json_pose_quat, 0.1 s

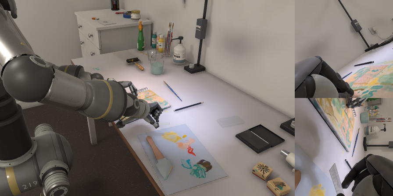R 562 -398 68, 56 -32 -77, 50 87 0, 5, tips 15 26 90, 15 49 92, 5 37 57, -8 34 50, -18 34 46. L 595 -112 22, 46 -46 -76, -72 30 -62, 0, tips 11 -36 104, 17 -41 105, 3 -41 106, -11 -40 102, -23 -40 92. Camera 187 -993 598, 41 75 -51, 88 -47 1
{"right": {"position": [0.562, -0.398, 0.068], "rotation": [0.331, 0.241, 0.908, -0.087], "gripper": 0.005, "thumb": [0.015, 0.026, 0.090], "index": [0.015, 0.049, 0.092], "middle": [0.005, 0.037, 0.057], "ring": [-0.008, 0.034, 0.050], "little": [-0.018, 0.034, 0.046]}, "left": {"position": [0.595, -0.112, 0.022], "rotation": [0.082, -0.483, 0.803, -0.338], "gripper": 0.000, "thumb": [0.011, -0.036, 0.104], "index": [0.017, -0.041, 0.105], "middle": [0.003, -0.041, 0.106], "ring": [-0.011, -0.040, 0.102], "little": [-0.023, -0.040, 0.092]}}

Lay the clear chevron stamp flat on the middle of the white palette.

{"right": {"position": [0.572, -0.446, 0.061], "rotation": [0.324, 0.308, 0.888, -0.111], "gripper": 0.000, "thumb": [0.015, 0.029, 0.089], "index": [0.016, 0.046, 0.090]}, "left": {"position": [0.595, -0.111, 0.015], "rotation": [0.077, -0.485, 0.804, -0.334], "thumb": [0.014, -0.042, 0.102], "index": [0.017, -0.034, 0.102], "middle": [0.003, -0.038, 0.104], "ring": [-0.011, -0.039, 0.102]}}
